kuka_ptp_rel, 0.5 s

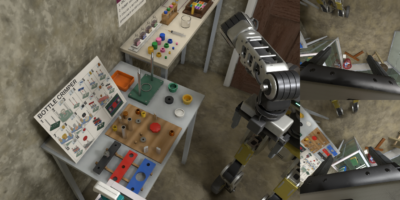R joints 143 10 -110 71 141 -101 56, 401 -30 1309, 0 0 -100, 0 100 0, 110. L joints 0 133 31 100 139 -104 29, 316 312 1303, 0 0 -100, 0 100 0, 110. Torso joints 463. Base. Camera 864 88 1953, -41 -48 -78, -76 65 0

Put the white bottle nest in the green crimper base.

R: PTP_REL {A1 0.11, A2 -0.02, A3 0.07, A4 -0.04, A5 0.04, A6 -0.10, A7 0.05}
L: PTP_REL {A1 0.05, A2 0.14, A3 0.11, A4 0.01, A5 0.18, A6 0.02, A7 0.13}
SET_base({forward 57.8, left -4.7, turn_left -9.20})
